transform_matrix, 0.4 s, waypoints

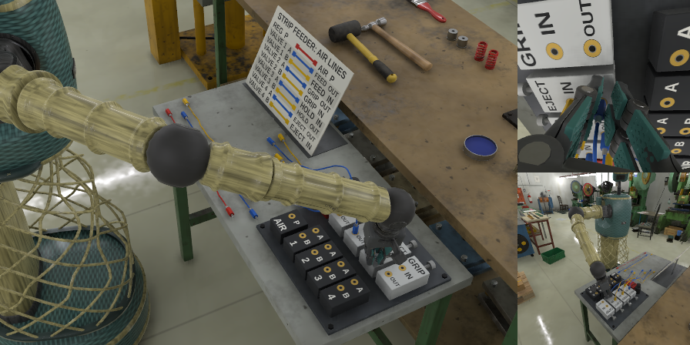R 878 -523 819, 2 28 -96, -100 8 0, 14. Base. Camera 431 -1489 2052, 12 72 -69, 99 -16 0
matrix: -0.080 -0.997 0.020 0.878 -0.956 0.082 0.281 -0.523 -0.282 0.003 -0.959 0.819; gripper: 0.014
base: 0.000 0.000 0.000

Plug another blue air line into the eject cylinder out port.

matrix: -0.080 -0.997 0.019 0.878 -0.958 0.082 0.274 -0.524 -0.274 0.004 -0.962 0.819; gripper: 0.029
